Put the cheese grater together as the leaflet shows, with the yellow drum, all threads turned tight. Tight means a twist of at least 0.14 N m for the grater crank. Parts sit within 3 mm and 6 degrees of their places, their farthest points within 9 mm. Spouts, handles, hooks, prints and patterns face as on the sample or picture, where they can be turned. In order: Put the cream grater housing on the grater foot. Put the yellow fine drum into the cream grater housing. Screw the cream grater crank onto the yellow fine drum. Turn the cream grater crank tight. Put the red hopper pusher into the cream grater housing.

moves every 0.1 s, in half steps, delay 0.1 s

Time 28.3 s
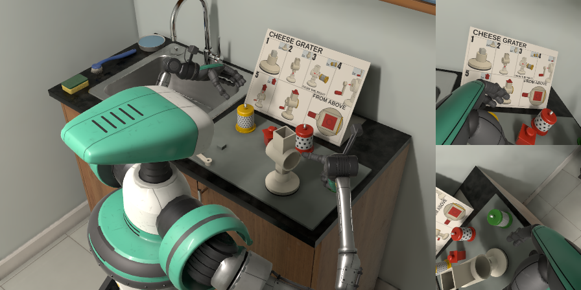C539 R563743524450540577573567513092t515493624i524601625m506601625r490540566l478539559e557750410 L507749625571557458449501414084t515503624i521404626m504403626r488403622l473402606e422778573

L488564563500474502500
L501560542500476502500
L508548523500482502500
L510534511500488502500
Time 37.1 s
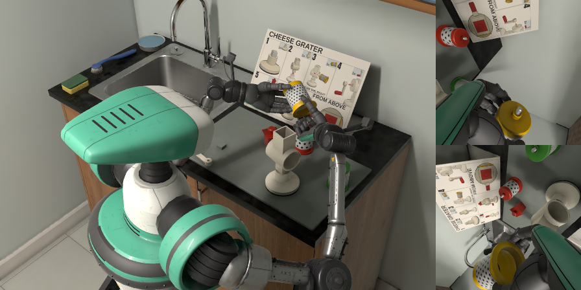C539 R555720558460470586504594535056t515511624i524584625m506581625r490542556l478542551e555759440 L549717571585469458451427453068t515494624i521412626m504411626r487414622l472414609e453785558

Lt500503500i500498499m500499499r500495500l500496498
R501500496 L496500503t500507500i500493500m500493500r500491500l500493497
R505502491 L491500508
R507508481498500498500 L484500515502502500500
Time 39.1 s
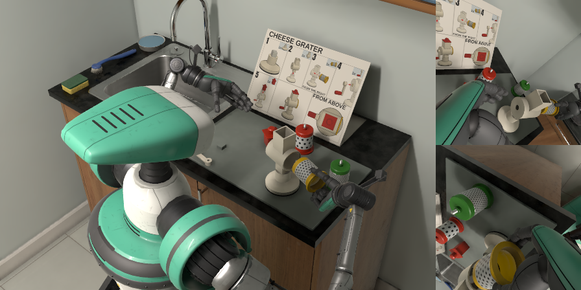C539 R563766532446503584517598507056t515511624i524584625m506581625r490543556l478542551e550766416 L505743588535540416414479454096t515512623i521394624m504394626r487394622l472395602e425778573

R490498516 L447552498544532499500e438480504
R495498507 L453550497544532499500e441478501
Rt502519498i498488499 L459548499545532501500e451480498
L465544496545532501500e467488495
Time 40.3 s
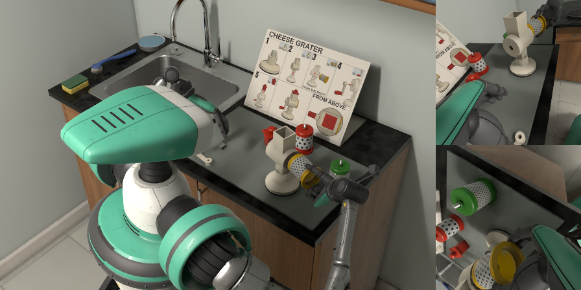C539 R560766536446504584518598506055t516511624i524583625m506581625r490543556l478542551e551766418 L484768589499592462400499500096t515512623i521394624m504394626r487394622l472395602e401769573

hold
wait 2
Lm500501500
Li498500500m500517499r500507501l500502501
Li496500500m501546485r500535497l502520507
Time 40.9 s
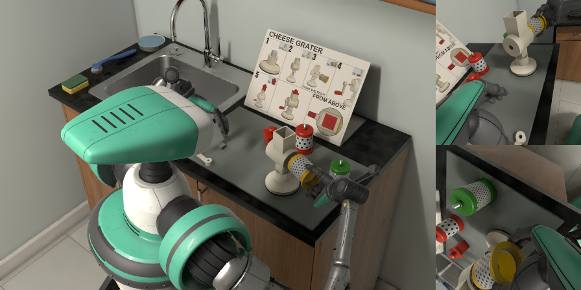C539 R560766536446504584517598506055t516511624i524583625m506581625r490543556l478542551e551766418 L484768589499593462400499500096t515512623i521394624m504395626r487394622l472396602e401769573

Rt500520498i499489500 Li495500500m502557461r502562472l505552498
Lm502542453r502554451l507562471
Li498500500m502518464r502529450l505542452
Lr501507473
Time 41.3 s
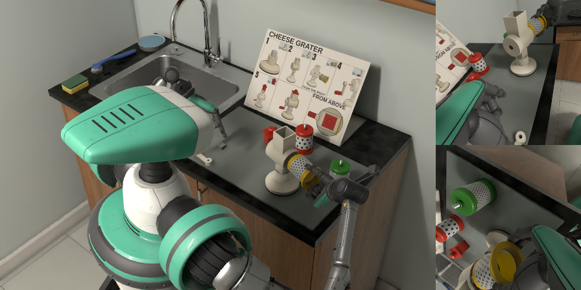C539 R560766536446504584517598506056t516511624i524584625m506581625r490543556l478542551e551766418 L484768589499592462400499500072t515512623i516396624m506455584r489458586l478457590e401769573

Lr501501493l501501484
Lr501500498l501500498
R498500502498498500500 L500502500t500495501i499505501r500499496l500500497
R497500505498496500500 L500504500t500490501i499511501l500499497
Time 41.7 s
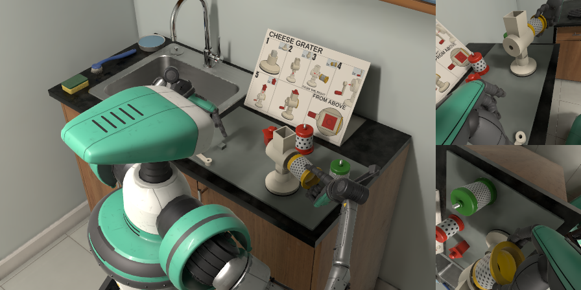C539 R560766536446505584517598506056t515511624i524583625m506581625r490543556l478542551e551766418 L484768589499593462400499500071t515512623i515395624m506457575r490460569l479462563e401769573

R495498509498494498500 L500508500t500488501i500512501
R492498513498494498500 L500512500t500487500i500513500
R489498518498496498500 L500516500t500488500i500513500
R485498521498498498500 L500518498t500488500i500513500
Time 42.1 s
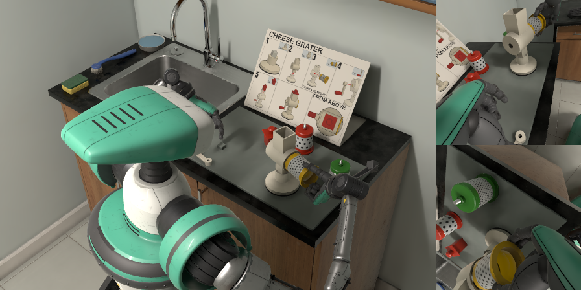C539 R559766538442507582518598505056t515511624i524584625m506581625r490543556l478542551e552765421 L485770589499593462400499500049t515497624i515411625m506457575r490460566l479461560e401769572

R484498525 L498518498i500507500
R482500527 L498518500t501490500i501509500m500500498r500500499l500500499
R480500530 L500518502t500499500i500502500m500500499r500501500l500501500
R480498530 L500518500t500498500i500503500l500501500
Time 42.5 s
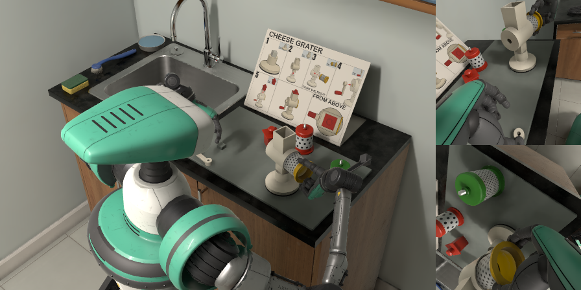C539 R555766544442508581519598504056t515511624i524583625m506581625r490543556l478542551e552766426 L484774589499592462400499500031t515485624i515423625m506457574r490460566l479461559e400771570

R484500525 L500518500t500498500i500504500r500500501
R487500518 L500516500t501484498i502516498m500500498r500499498l500499498
R493498509 L500512500t500499500i500499500m500500501r500499500l500499500
L500510498t500501500
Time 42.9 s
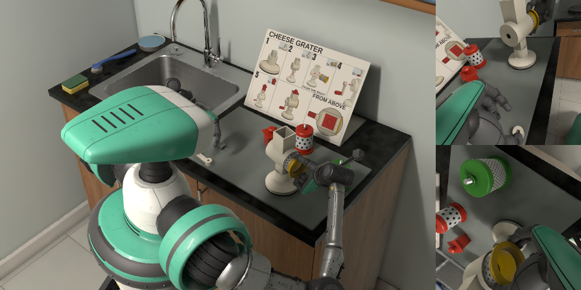C539 R552766549442508581518598504056t515511624i524583625m506581625r490543556l478542551e552766431 L484778589499592462400499500019t516478624i516432625m506457573r490460565l478461559e400772568

Li499491501r500500501
hold
hold
Rt501510500i499494500m500495499 L500512500t500498500i500501500
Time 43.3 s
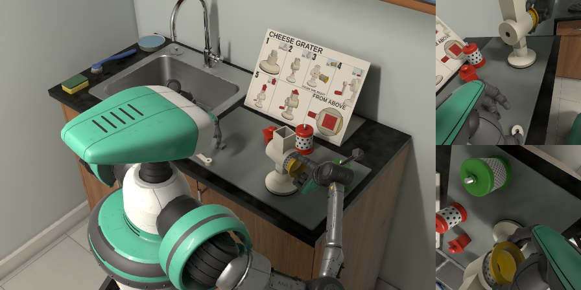C539 R552766549442508581519598504056t515511624i524583625m506581625r490543556l478542551e552766431 L484779589499592462400499500027t515482624i515424625m506457575r490460566l478461560e399773568

Rt500499500i500499500m500499500 L500526500t500492499i500507499m500500499r500500499l501500499
Ri500501500m500501500 L500542500t500498500i500502500r500501500l501500500
Rt500499500i500502500m500502500 L500552500t500495500i500505500r500500499
Rt500499500i500502500m500502500 L500552500t500502500i500499500r500500501
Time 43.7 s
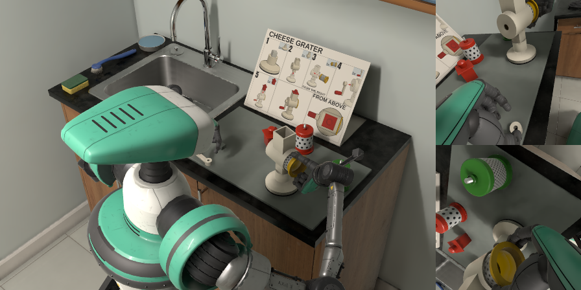C539 R552766549442508581519598504060t515508624i524585625m506582625r490543556l478542551e552766431 L484786589499592462400499500021t515478624i515427625m506457574r490460566l479461559e399774566

Rt500498500i500502500m500503500 L500546500t500502500m500500501
Rt500493500i499508500m500510500r500499504l500499503 L500532500
Rt500490500i499511500m500512500 L500518500
R502500498502500502500i499507500r500498507l501498506
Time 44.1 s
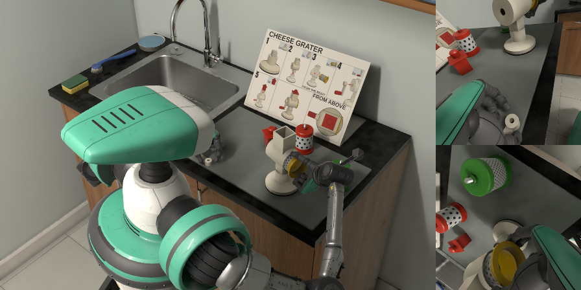C539 R552766549442507581519598504070t515504624i524591625m506589625r490542558l478541552e552766431 L484795589499592462400499500023t515480624i515427625m506457574r490460566l479461560e398777562

R503500493505502503500
R504500487507504503500r500500503l500500503
R506500485511506502500r500500502l500500502
R506502485515504493500r500500502l500500502
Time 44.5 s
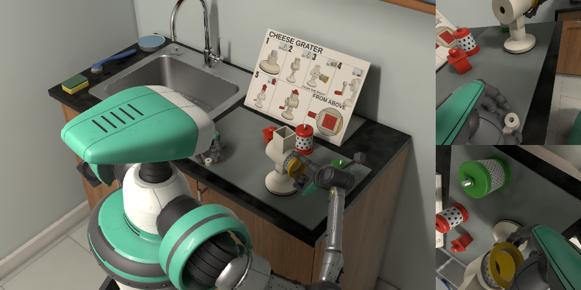C539 R553766547444503583517598508083t515498624i523596625m506596625r490541563l478540557e551767429 L484796589499592462400499500023t515480624i515427625m506457575r490460566l479461560e398777562

R504502489516502487500t500505500i500497500m500497500r500499503 Lt500498500i500501500
R503500493514502484500t500511500i500491500m500491500 Lt500492500i500507500
R501500496510500486500t500514500i500488500m500488500 L500500500t500489500i500511500
R500500498507500493500t500514500i500488500m500488500 Lt500489500i500510500
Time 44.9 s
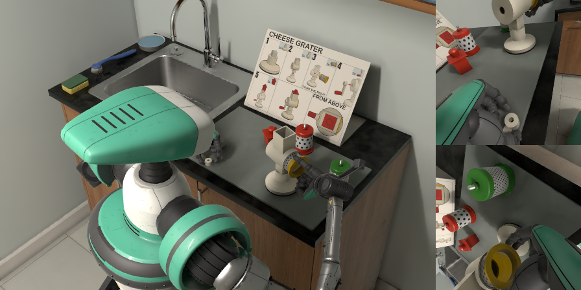C539 R553766545445499584526595518071t515504624i523590625m506590625r490540566l478539559e549769423 L484795589499592462400499500017t515476624i515430625m506457575r490460566l479461560e398777562

Rt500505500i500499500m500499500 Lt500496500i500505500
Rt500514500i500496500m500496499r500500498l501500499 Lt501496499i501505499m500500499r500500499l500500499
Rt501523499i499492500m500492499r500500497l501500497 Lt501488496i502513496m500500497r500500497l500500497
Rt501524498i499489500m500489499 Lt502481493i503519493
Rt501524498i499487500m500488499r500500497 Lm500500497r500500497
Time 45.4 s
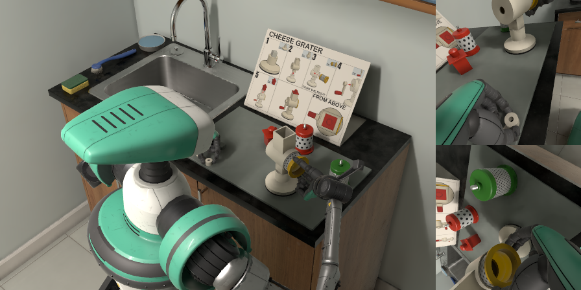C539 R554766545445498584528594520067t515507624i524589625m506589625r490540565l479539558e548770422 L485795589499592462400499500009t515470624i516436625m507457573r490460565l479461559e398777562

Rr500500497l500500498 Lt501480494i503520493m500500497r500500497l501500498
Rl500500498 Lm500500497l501499498
Rr500500497l500500498 Lm500500497r500500497l501499498
Rr500500497l500501498 Lt502480493m500500497r500500497l500500498
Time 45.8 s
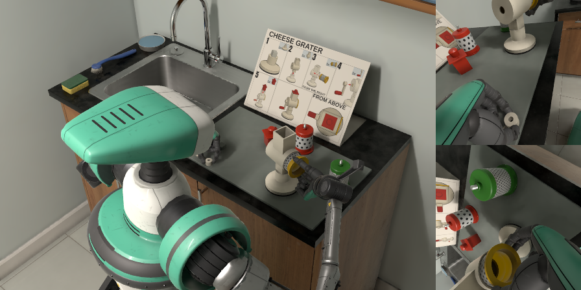C539 R554766545445498584528594520067t515507624i524588625m506589625r490540561l479540555e548770422 L485796589499592462400499500008t515469624i515437625m507457570r490460562l479460556e398777562

L500498500
R498500502r500501497l500501498 L500494500m500500497r500499497l500500498
R499498504500500498500 L500486500
R497498509 L504474501494498499500m500500497l500499498
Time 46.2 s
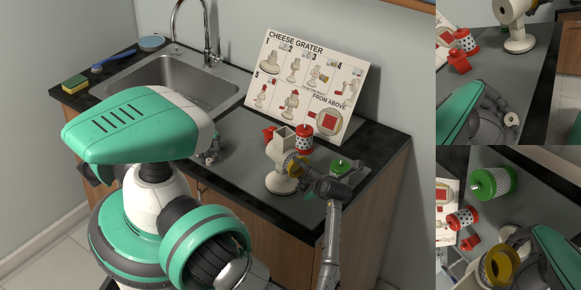C539 R553766545445498584528594520067t515507624i524588625m506588625r490540558l479541553e548770422 L485795589499592462400499500008t515469624i515437625m507457566r490460559l479460553e398777562

R494498511t502524498r499501499l500501499 L509464505488494500500
R492498513 L518456513480490499500m500499498r499499499l500499499
R492498513 L528452520471486499500
R492500513r500502499 L540454524461480498500
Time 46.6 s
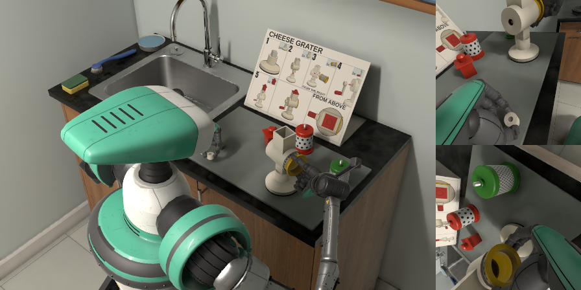C539 R552766547445499584528594520066t515507624i524588625m506588625r490541557l478542551e549770424 L487788590502589454400500496008t515469624i515436625m507456563r490459557l478459551e401775566

R492500513 L553458526455478497500m500499500r500499499
R492500511 L561464525453478497500
R493500509 L564468522453476497500
R497498507 L566474518453476497500
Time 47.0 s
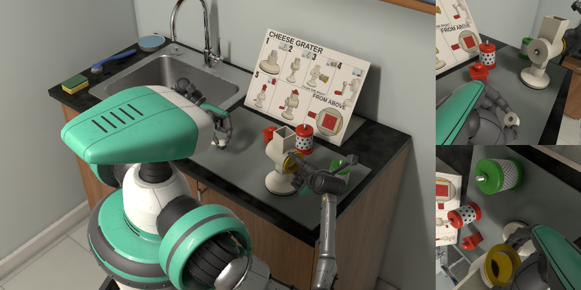C539 R550766550445499584528594520066t516507624i524588625m506588625r490543556l478542551e549770426 L498778595511570429402497481008t515469624i515436625m507455563r490458556l478459551e411774573

R497498505 L567478511453476497500
L564484506453474497500
L561488498453476496500
L553490491453476496500
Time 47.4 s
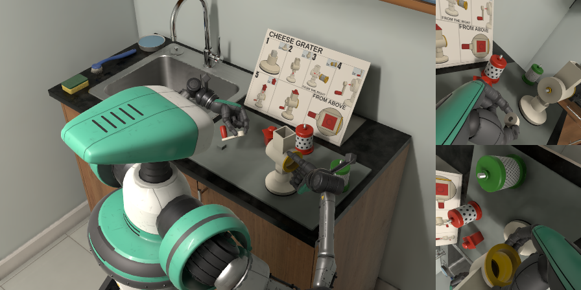C539 R550766551445499584528594520066t515507624i524588625m506588625r490543556l478542551e549770427 L513772597527541413407489466008t515469624i515436625m507455563r490458556l478459551e422777574

L546494484453476497500
L539496476453476497500
L532498471453476497500
R500500500 L523500464453476497500
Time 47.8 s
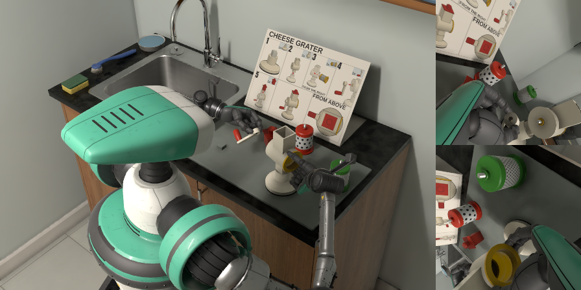C539 R550766551445499584528594520066t515507624i524588625m506588625r490543556l478542551e549770427 L524769594543507410413477456008t515469624i515436625m507455563r490458556l478459551e426783567

L516502461453476497500
L512502460457480497500
L511502458465484498500
L510502462476488500500
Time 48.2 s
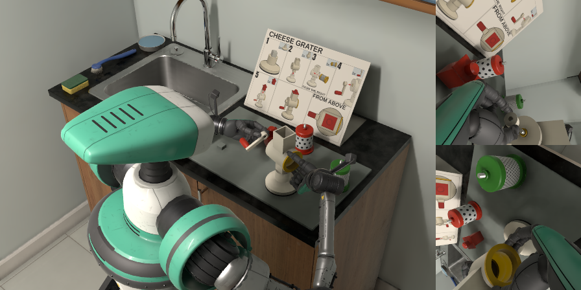C539 R550766551445499584528594520066t516507624i524588625m506588625r490543556l478542551e549770427 L529768586558477422420462452008t515469624i515436625m507455563r490458556l478459551e423791553

L509502470484492501500
L509500478492496499500
L508500487
L505500493
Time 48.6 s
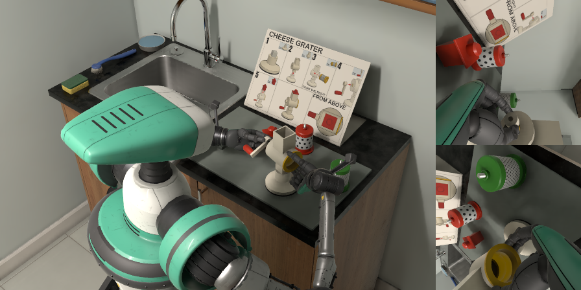C539 R550766551445499584528594520066t516507624i524588625m506588625r490543556l478542551e549770427 L532768579563467430424456453008t515469624i515436625m507455563r490458556l478459551e421794545

hold
hold
hold
L500500498
L501500494
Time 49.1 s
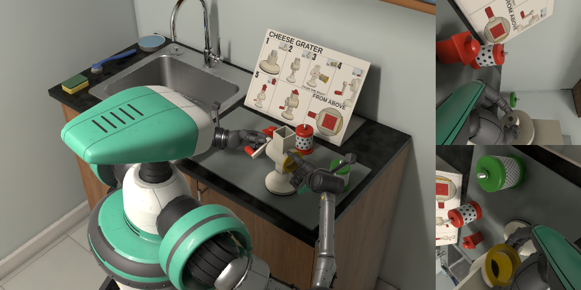C539 R550766551445499584528594520066t516507624i524588625m506588625r490543556l478542551e549770427 L532768579563467430423456453008t515469624i515436625m507455563r490458556l478459551e422794544

L505500491502500500500
L506498489
L508498489
L506500489
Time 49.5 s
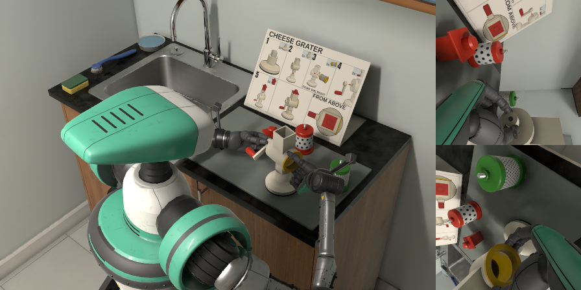C539 R550766551445499584528594520066t516507624i524588625m506588625r490543556l478542551e549770427 L533768577563467429423457452008t515469624i515436625m507455563r490458556l478459551e422794544

L505500491
L503500493
hold
hold
Lt501486496i502516495
